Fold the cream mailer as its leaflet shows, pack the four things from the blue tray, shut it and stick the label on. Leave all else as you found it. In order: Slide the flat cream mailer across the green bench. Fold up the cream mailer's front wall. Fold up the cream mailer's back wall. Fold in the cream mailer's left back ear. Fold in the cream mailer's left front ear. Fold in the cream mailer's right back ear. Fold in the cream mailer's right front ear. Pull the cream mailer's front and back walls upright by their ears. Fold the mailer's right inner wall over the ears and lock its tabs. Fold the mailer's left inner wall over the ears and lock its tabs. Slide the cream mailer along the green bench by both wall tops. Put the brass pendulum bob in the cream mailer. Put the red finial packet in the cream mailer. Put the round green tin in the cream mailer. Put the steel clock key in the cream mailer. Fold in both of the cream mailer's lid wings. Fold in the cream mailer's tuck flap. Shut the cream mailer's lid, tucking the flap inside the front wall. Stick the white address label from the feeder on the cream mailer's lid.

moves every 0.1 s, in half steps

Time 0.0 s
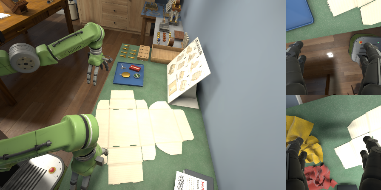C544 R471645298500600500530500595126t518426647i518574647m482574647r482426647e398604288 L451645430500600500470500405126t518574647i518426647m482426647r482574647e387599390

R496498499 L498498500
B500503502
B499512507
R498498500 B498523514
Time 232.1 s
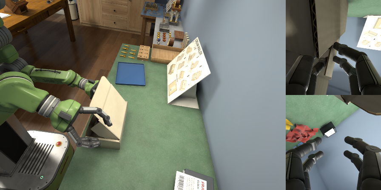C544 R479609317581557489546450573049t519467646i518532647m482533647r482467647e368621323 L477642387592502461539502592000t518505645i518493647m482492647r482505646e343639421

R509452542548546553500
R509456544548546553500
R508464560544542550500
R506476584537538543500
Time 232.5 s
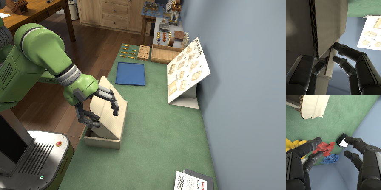C544 R481600328550586491583455534049t519467646i518532647m482533647r482467647e390595327 L477642387592502461539502592000t518505645i518493646m482492647r482505646e343639422

R505490602531530534500
R505500612522522524500
R504508618517516519500
R504510620517514517500
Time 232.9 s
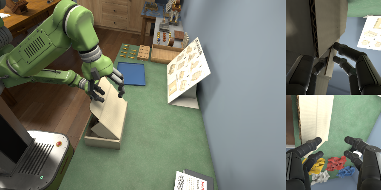C544 R482599352531595500595469511049t519467646i518532647m482533647r482467647e398578336 L477642387592502461539502592000t518505645i518493646m482492647r482505646e343639422

R500510620514512513500e522472550
R494512619
R493512588504502501500
R495508540 Lm500535474r500475487
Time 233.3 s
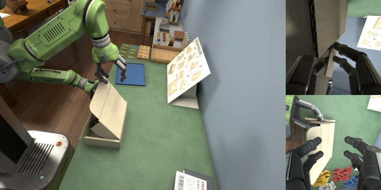C544 R481601376525597504597475504049t519467646i518532647m482533647r482467647e401573347 L477642387592502461539502592000t518506645i518493646m482492647r482505646e343639422

hold
hold
hold
hold
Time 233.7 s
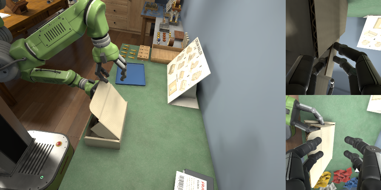C544 R481602377525597505597475503049t519467646i518532647m482533647r482467647e401574347 L477642387592502461539502592000t518506645i518493646m482492647r482505646e343639422

R487510496
R475520494
R466524494502500502500
R466524498
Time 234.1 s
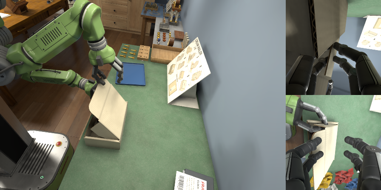C544 R477605377525597505597475503049t519467646i518532647m482533647r482468647e397578346 L477642387592503461539502592000t518506645i518493646m482492647r482505646e343639422

R472528499502500500500
R478528500
R486520500
Rr500498500 Lt500484492m500536474r500476488
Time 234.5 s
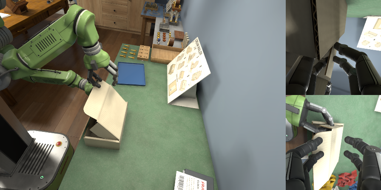C544 R473610377525597506597475503046t519470646i518532647m482533647r482469646e393582345 L477642387592502461539502592000t518506646i518493646m482492647r482505646e343639422

Rt500497501
Rt500496501r500497500
R496506497
R492518497500502498500t499495502
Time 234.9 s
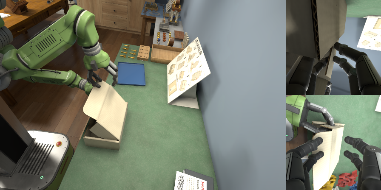C544 R472610377525597507597475503046t519470646i518532647m482533647r482469646e393582345 L477642386592502461539502592000t518506646i518494646m482492647r482505646e343639422

R486528498502504498500r500497501
R485534495505504497500t499494502r500497501
R489536492505504497500t500494501r500497501
R493538491505504497500
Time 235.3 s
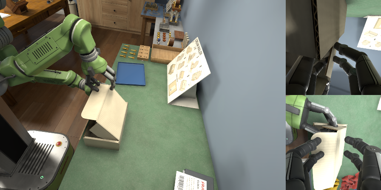C544 R470616376527596509596473499051t518465648i518532647m482533647r482470646e389588343 L477642386592502461539502592000t518506646i518494646m482492647r482505646e343639422

R498540488503504494500r500495501
R504540487503506494500t500502499 Li500532476m500536473r500477488
R506536487505504497500t500503499r500493502
R504524490504502499500r500493502
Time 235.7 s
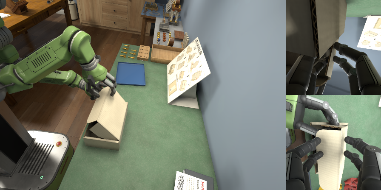C544 R471623374530595511596471495050t518466647i518532647m482533647r482466647e387593341 L477642386592502461539502592000t518506646i518494646m482492647r482505646e343639421

R501510496
hold
R500502500r500500501
R500504500498502500500r500501500
R500508500487508506500r500502500
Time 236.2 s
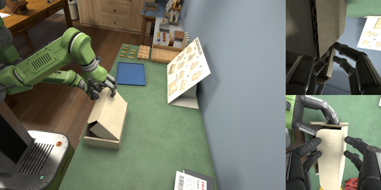C544 R471624374530595510595471494050t518467647i518532647m482533647r482463647e387594341 L477642386592503461539502592000t518506646i518494646m482492647r482505646e343639421

R502512502478514512500r500503500e529478531 Lt500487494i500525483m500529481r500482491
R502508502482510509500r500503500 Lt500496498i500509495m500511495r500494497
Rr500503500 Lt500501500i500499500m500499500r500501500
Rt500501500r500504500 Li500499500
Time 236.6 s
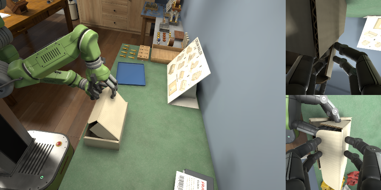C544 R472625374524597497597476491050t518467647i518533647m482533647r482465647e391590345 L477642387592502461539502592000t518507646i518492647m482490647r482506646e343639421

Rr500504499 Lt500502500i500499499m500499499r500502500
Rr500504499 Lt500502500i500499499m500499499r500502500
Rr500505499 Lt500506500i500495500m500495500r500507500
Rt501500500m500499500 Lt500513500i500489500m500490500r500514500
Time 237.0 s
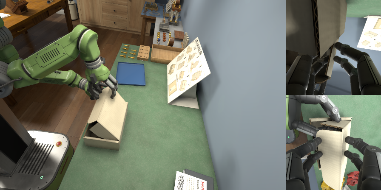C544 R472625374524597498597476491050t518467647i518533647m482533647r482465647e391591345 L477642386592502460540502592005t518511646i518490646m482488647r482509646e343639421

Li500489501m500490500
Rr500506499 Li500492500
hold
Ri500499499r500506499 Lt500500501
